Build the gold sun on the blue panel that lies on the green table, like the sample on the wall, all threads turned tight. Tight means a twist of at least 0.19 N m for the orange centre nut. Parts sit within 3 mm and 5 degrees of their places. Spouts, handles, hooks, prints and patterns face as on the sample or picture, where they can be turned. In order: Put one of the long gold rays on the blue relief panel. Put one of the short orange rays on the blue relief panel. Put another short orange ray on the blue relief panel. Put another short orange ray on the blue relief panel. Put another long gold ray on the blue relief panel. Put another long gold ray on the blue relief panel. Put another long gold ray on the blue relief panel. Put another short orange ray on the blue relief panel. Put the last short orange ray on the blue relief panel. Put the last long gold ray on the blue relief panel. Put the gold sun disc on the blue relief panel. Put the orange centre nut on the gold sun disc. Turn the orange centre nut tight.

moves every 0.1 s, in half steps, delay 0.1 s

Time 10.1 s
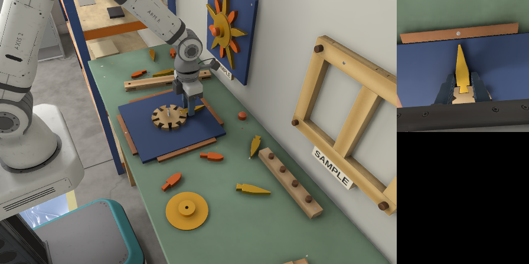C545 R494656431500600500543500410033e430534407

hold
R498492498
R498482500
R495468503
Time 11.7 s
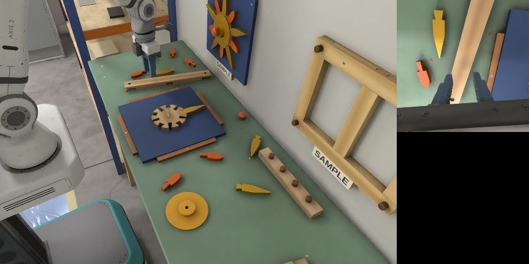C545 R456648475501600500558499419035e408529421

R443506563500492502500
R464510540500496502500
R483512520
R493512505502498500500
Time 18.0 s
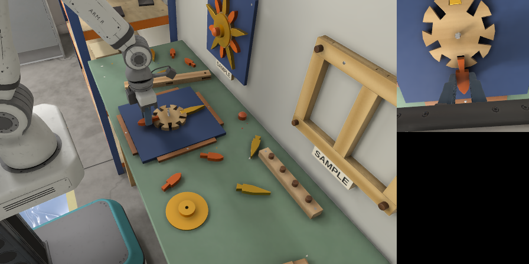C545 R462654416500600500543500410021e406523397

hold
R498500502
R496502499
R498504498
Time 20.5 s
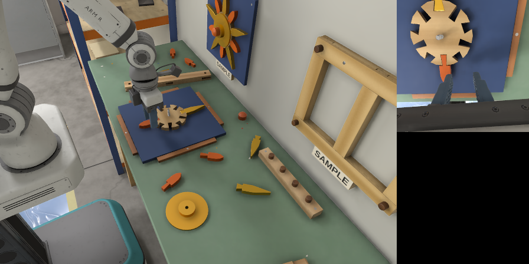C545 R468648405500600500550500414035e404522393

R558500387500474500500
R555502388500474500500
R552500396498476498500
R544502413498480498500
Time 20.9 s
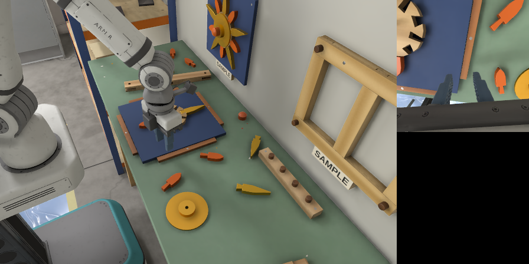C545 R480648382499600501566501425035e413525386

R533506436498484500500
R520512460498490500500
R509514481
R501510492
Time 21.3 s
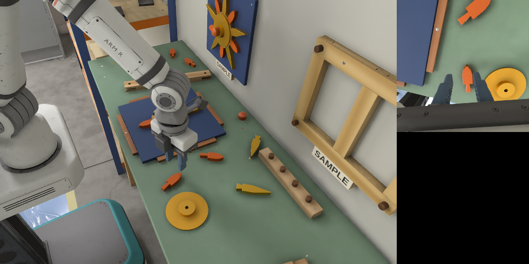C545 R487649368500600500574500433035e420528381

R498504498500500500500
hold
R500500500
hold
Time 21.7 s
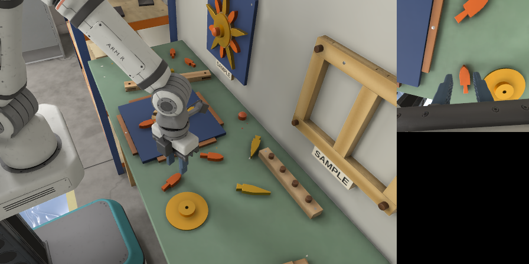C545 R488650367500600500574500433035e421528380

R497506495
R489514488
R484520482
R483524477500502500500
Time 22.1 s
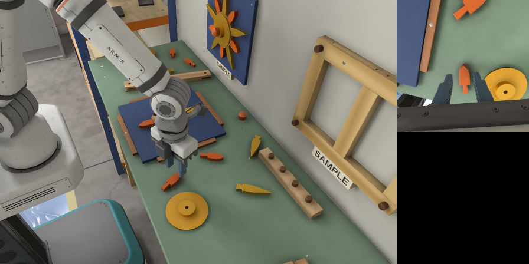C545 R487652366500600500574500433035e422529380

R484526482
R489526488
R495520495
R498514498
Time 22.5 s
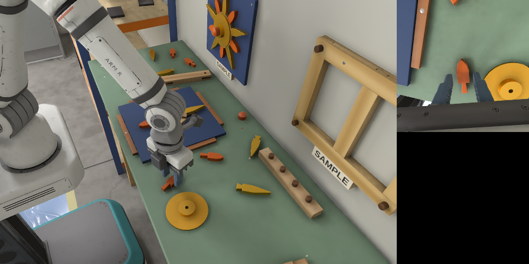C545 R484658363500600500574500432035e424530378

R498508500
R498504500
hold
hold
R498500500500502498465
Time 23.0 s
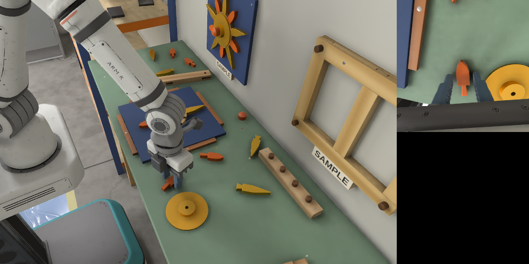C545 R484659363500600500574500433035e425531377

hold
R498498500500500500500
hold
R500500498
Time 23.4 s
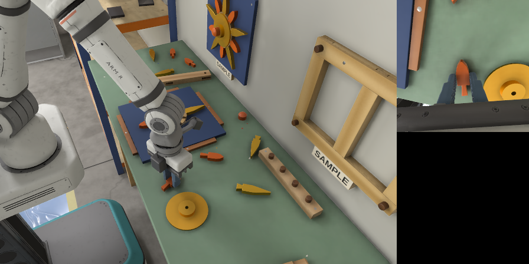C545 R484659363500600500573500432022e425531377

hold
R498498498
R498488500
R498474500
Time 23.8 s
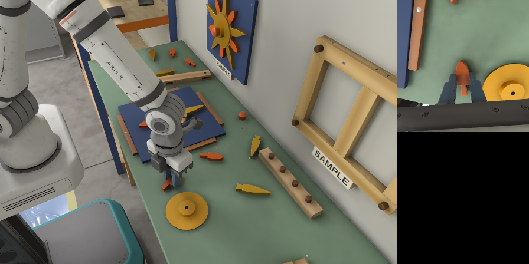C545 R484659363500600500573500432021e425531377

R499456506500502500500
R502446514500508500500
R505456539500520500500
R511474564500534500500
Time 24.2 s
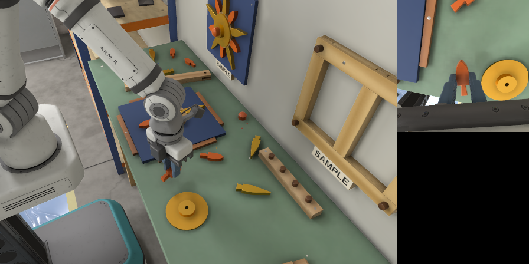C545 R485650365500600500570500429021e419528379

R517490595500550500500
R520498618500560500500
R523500630500566500500
R522500634502568498500
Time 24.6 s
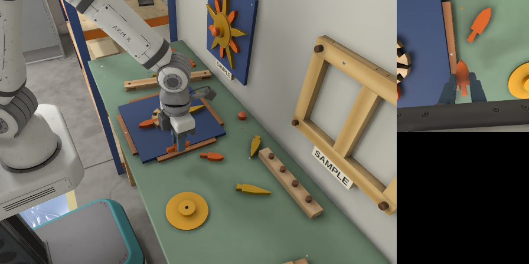C545 R489648387500600499539499408021e419527387

R523500628502566498500
R518502618502562500500
R516510593502548500500
R511516566502534498500
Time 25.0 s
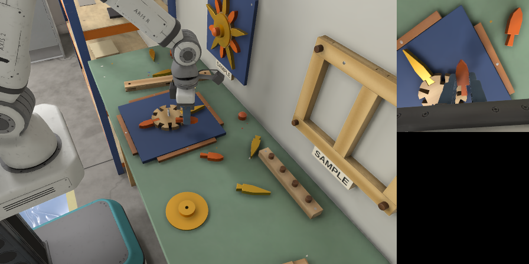C545 R494648413500600499494499400021e423529397

R505518535502520498500
R502516512
R500510502500502500500
hold
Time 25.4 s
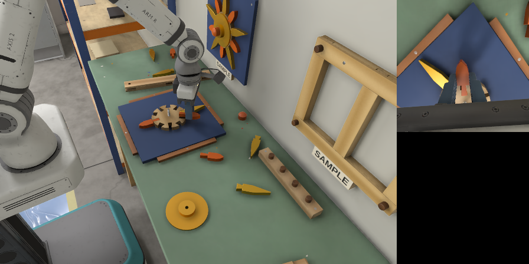C545 R495652420500600500481500402021e427532401

hold
hold
R500502500
R500506502
R500508502
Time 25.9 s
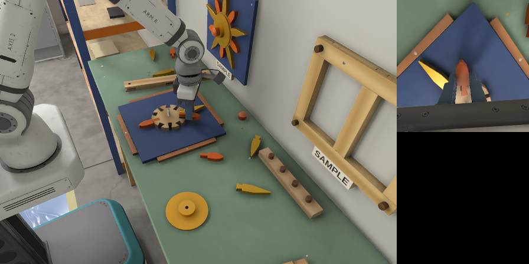C545 R495652420500600500481500402021e427532402

R498508500
R498506500
R500504500
R498502498
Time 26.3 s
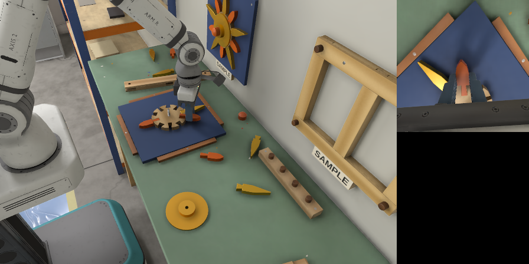C545 R495654420500600500481500402021e428533402

R499502496
R498502498
R498504500
R498508500
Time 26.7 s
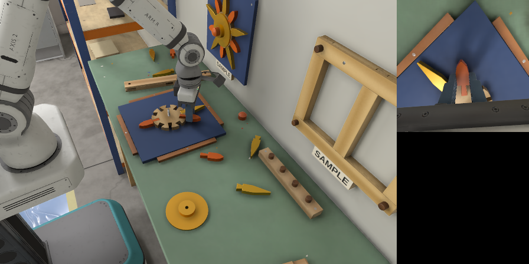C545 R495654420500600500481500402021e429533402

R496512499
R498510498
R498508498
hold
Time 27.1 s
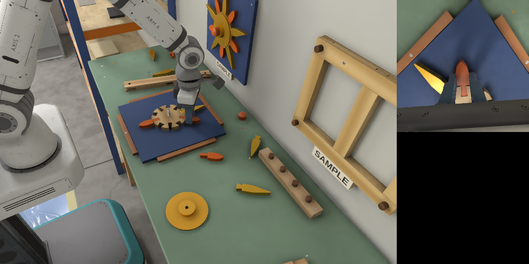C545 R495656420500600500481500402021e430533402

R498504500
hold
hold
R498504500500498500514
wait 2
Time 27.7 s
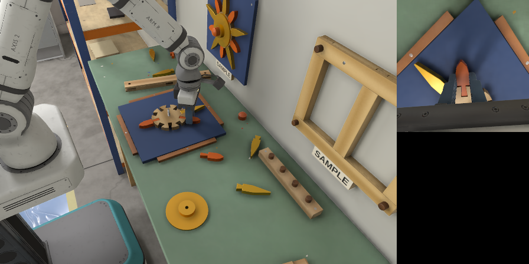C545 R495656420500600500482500402021e430534402

hold
hold
hold
R498492498
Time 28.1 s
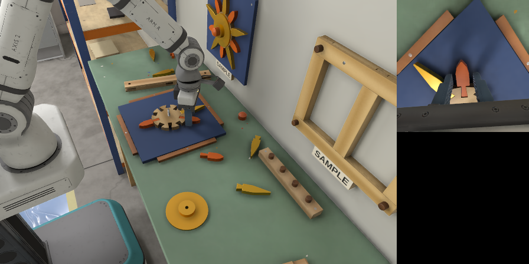C545 R495657420500600500482500402035e430534402

R498482498
R501468494
R504456488
R512460471
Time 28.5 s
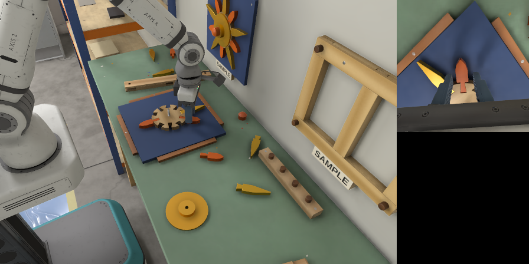C545 R495652420500600500482500402035e428532402

R521476450
R534490426
R543498405
R546500395500498500500
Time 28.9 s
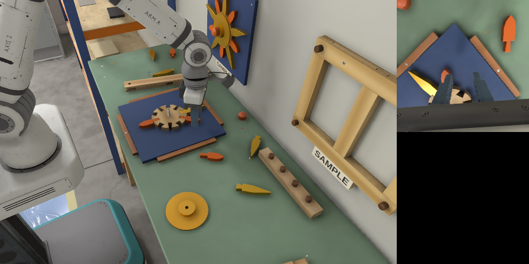C545 R501648407500600500482500402035e428532397

R544500399
R536502414
R527506435
R518510460
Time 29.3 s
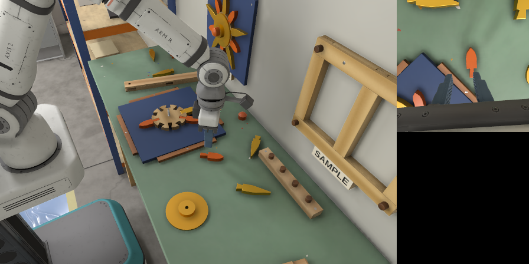C545 R510648388500600500483500401035e434535389

R506514483
R501510496
R498504500
hold
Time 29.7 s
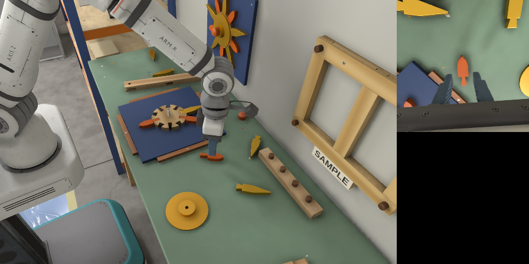C545 R512650384500600500483500401035e437537387

hold
R498508500
R498518498
R496526497500502500500
R496526497
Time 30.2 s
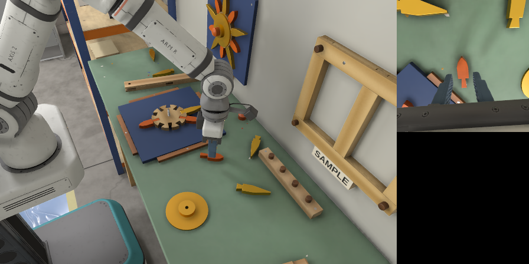C545 R512653384500600500483500401035e438537387

R496524499
R498522500
R498518500
R498512500
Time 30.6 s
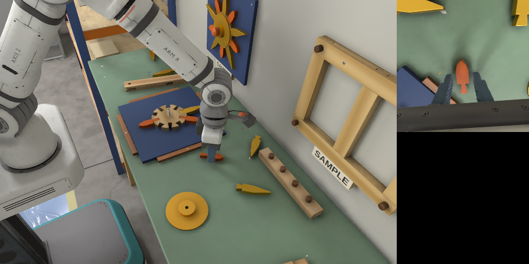C545 R511658384500600500482500402035e440539386

R498506500
hold
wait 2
R498498498500500500465
hold
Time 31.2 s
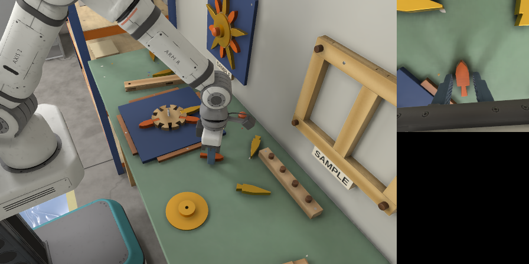C545 R511660384500600500482500402035e441540386

hold
hold
hold
hold
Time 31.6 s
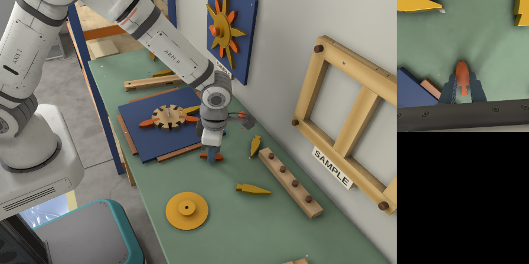C545 R511659384500600500482500402021e441540386

R498494500
R498482500
R498466502500504500500
R494448503500506500500
R483448510500518500500
